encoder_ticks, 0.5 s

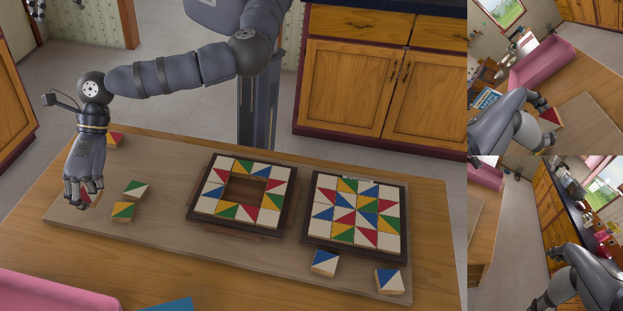R joints 101 50 -79 124 71 -92 73, 485 -158 263, 0 0 -100, 100 0 0, 96, tips 15 -12 123, 21 106 124, 4 106 125, -13 107 122, -28 104 102. L joints 86 39 -96 74 53 -71 80, 695 306 80, 0 0 -100, -81 -59 0, 40, tips 15 -18 124, 24 -74 125, 7 -73 126, -10 -40 59, -21 -40 53. Torso joints 759. Base. Camera 873 974 754, -49 -55 -68, -75 67 0
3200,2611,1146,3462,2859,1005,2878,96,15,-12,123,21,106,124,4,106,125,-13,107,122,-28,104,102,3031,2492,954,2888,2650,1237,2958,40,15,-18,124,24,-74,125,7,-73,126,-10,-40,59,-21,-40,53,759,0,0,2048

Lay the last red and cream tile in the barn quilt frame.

3208,2609,1151,3456,2869,999,2874,96,15,-12,123,21,106,124,4,106,125,-13,107,122,-28,104,102,3060,2591,924,3038,2653,1061,3204,26,16,-31,122,23,-69,124,6,-66,123,-10,-42,56,-22,-42,51,752,0,0,2048
